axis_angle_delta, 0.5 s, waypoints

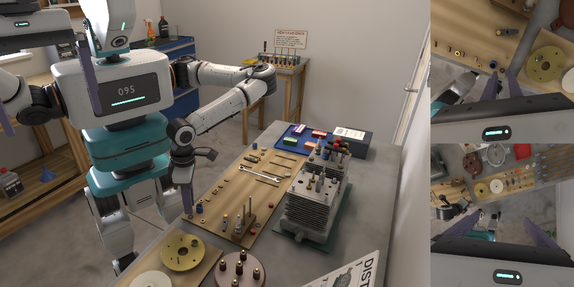R 420 -200 461, 0 0 -100, 0 -100 0, 128. L 351 63 56, 0 0 -100, 81 -59 0, 26. Base. Camera 953 -205 652, -73 46 -50, 55 83 -5

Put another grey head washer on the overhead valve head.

right position: 0.0 0.0 0.0
left position: 0.0 0.0 -3.6; rotation: -0.94 -0.25 -0.24 0.3
